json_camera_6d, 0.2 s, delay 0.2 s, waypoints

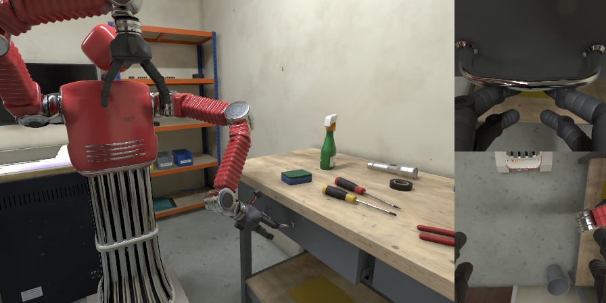R -226 -128 603, 3 97 23, 88 -14 45, 126, tips 18 -74 147, 18 74 147, -18 74 147, -18 -74 147. L 145 264 833, 71 50 50, 47 19 -86, 18, tips 18 20 146, 18 -15 145, -18 -19 146, -18 19 146. Camera 1179, -3 -97 -23
{"right": {"position": [-0.226, -0.128, 0.603], "rotation": [-0.467, -0.189, 0.864, 0.884, -0.136, 0.448], "gripper": 0.126, "thumb": [0.018, -0.074, 0.147], "index": [0.018, 0.074, 0.147], "middle": [-0.018, 0.074, 0.147], "ring": [-0.018, -0.074, 0.147]}, "left": {"position": [0.145, 0.264, 0.833], "rotation": [0.527, -0.844, 0.102, 0.472, 0.190, -0.861], "gripper": 0.018, "thumb": [0.018, 0.020, 0.146], "index": [0.018, -0.015, 0.145], "middle": [-0.018, -0.019, 0.146], "ring": [-0.018, 0.019, 0.146]}}

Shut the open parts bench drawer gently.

{"right": {"position": [-0.226, -0.129, 0.603], "rotation": [-0.467, -0.188, 0.864, 0.884, -0.137, 0.448], "gripper": 0.126, "thumb": [0.018, -0.074, 0.147], "index": [0.018, 0.074, 0.147], "middle": [-0.018, 0.074, 0.147], "ring": [-0.018, -0.074, 0.147]}, "left": {"position": [0.165, 0.259, 0.844], "rotation": [0.523, -0.846, 0.099, 0.464, 0.186, -0.866], "gripper": 0.026, "thumb": [0.018, 0.021, 0.146], "index": [0.018, -0.020, 0.146], "middle": [-0.018, -0.020, 0.146], "ring": [-0.018, 0.021, 0.146]}}
